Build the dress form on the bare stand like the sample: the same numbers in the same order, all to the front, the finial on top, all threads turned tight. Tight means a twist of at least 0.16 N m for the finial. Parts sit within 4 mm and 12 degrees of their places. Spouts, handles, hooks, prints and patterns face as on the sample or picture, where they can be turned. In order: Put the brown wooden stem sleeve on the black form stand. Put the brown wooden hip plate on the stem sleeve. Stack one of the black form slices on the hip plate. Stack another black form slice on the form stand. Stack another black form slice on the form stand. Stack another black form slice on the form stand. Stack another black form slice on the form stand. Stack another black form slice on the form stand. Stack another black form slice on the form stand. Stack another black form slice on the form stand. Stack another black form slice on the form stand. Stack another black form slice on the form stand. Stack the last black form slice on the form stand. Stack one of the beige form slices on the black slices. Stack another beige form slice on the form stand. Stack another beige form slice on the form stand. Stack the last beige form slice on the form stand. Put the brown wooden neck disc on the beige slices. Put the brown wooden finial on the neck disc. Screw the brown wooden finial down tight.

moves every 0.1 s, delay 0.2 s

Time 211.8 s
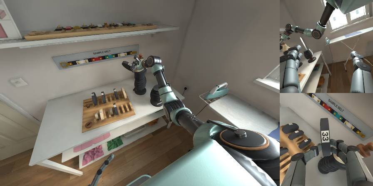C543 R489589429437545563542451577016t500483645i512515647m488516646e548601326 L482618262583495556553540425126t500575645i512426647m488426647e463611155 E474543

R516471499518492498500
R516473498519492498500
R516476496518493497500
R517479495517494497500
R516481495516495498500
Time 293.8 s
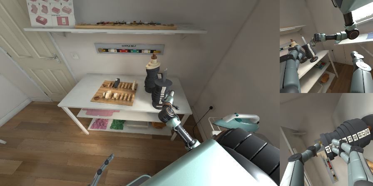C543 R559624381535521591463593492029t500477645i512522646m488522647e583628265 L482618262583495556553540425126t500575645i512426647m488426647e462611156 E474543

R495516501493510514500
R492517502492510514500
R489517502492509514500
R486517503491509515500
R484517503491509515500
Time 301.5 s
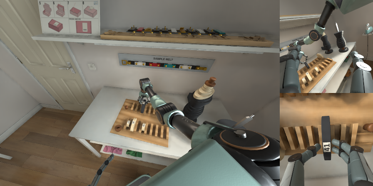C543 R512667397500600499403500524029t500476645i512522646m488522647e537603323 L482618262583495556553540425126t500575645i512426647m488426647e463611155 E474543

hold
Rt500504500i500495500m500495500
R500500499
R500501499500500499500m500495500
Rt500504500i500495500m500494500
Rt500504500i500495500m500494500
Rt500499500i500498500m500499499
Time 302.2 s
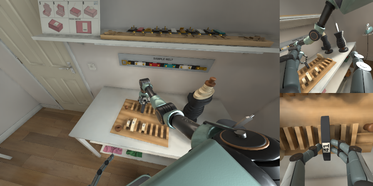C543 R512668397501600499403501524021t500480645i512518646m488518647e537602323 L482618262583495556553540425126t500575645i512426647m488426647e463611155 E474543

Rt500510496i500493497m500492496
Rt500521490i500485493m500484492
R501493499t500529485i500479490m500478490
R500482499
R498470500501499500500
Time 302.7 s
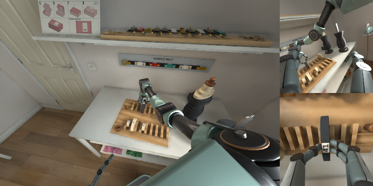C543 R511668397501600499403501524017t500481645i512515646m488515646e537602323 L482618262583495556553540425126t500575645i512426647m488426647e463611155 E474543

R495459502503497501500
R489455507506493501500
R483459511510489501500
R480464513513487500500
R480467513514486500500
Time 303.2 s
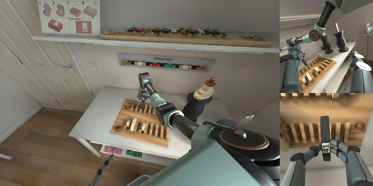C543 R509652399500600504402499519016t500482644i512515646m488515646e537603323 L482618262583495556553540425126t500575645i512426647m488426647e463611155 E474543

R482468512514486500500
R484467512514486499500
R486467511514487498500
R488468510514489498500
R491473508512491498500
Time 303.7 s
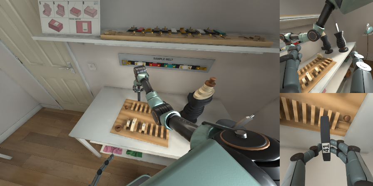C543 R499635407496596527400498494016t500482644i512515646m488515646e532602321 L482618262583495556553540425126t500575645i512426647m488426647e463611155 E474543

R494479506509493499500
R497487503506495499500
R499494501
hold
hold
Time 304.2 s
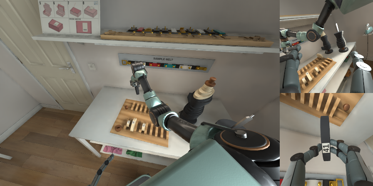C543 R495622412494589544402504478016t500482644i512515646m488515646e529603320 L482618262583495556553540425126t500575645i512426647m488426647e463611155 E474543

hold
B498500499
B491499498
R501498498 B481498495
B471497492
B462496489
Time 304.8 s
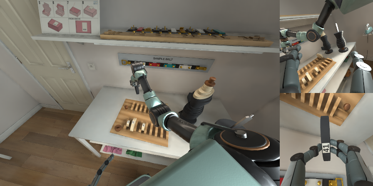C543 R495623412494589545403504478016t500482644i512515646m488515646e530603319 L482618261583495556553540425126t500575645i512426647m488426647e464611154 E474543

B454494487
B447494486
B439493484
B435493482
B433493481
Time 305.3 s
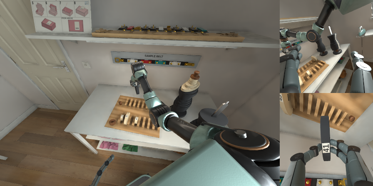C543 R495622411494589545403504478016t500482644i512515646m488515646e531603317 L483618261583494556553540425126t500575645i512426647m488426647e465610152 E474543

B432493481
B429493480
B431493481
B433493481
B436493482
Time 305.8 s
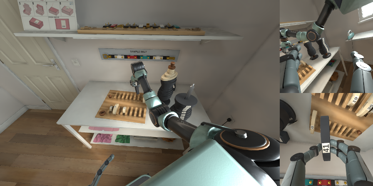C543 R495622412494589545403504478016t500482644i512515646m488515646e529603320 L482618262583495556553540425126t500575645i512426647m488426647e463611155 E474543

B444494484
B450495486
B458496488
B465496490
B475497493
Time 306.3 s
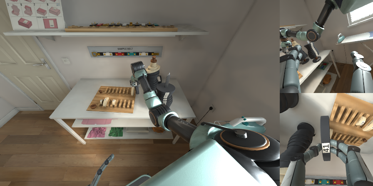C543 R494622412493589545403504478016t500482644i512515646m488515646e528603321 L482618262583495556553540425126t500575645i512426647m488426647e462611157 E474543

B484498496
hold
hold
hold
hold
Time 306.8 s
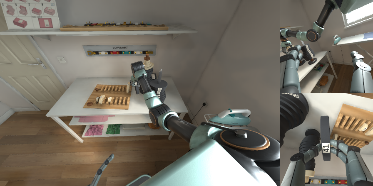C543 R494622412493589545403504478016t500482644i512515646m488515646e528603321 L482618262583495556553540425126t500575645i512426647m488426647e462611157 E474543

hold
hold
hold
hold
hold
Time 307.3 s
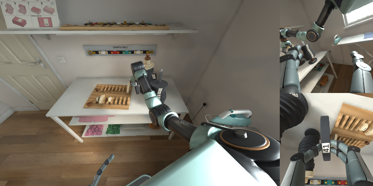C543 R495622412494589545403504478016t500482644i512515646m488515646e529603320 L482618262583495556553540425126t500575645i512426647m488426647e463611155 E474543

hold
R500497499
R500491500503498499500
R498484502507495498500
R497476505511493497500
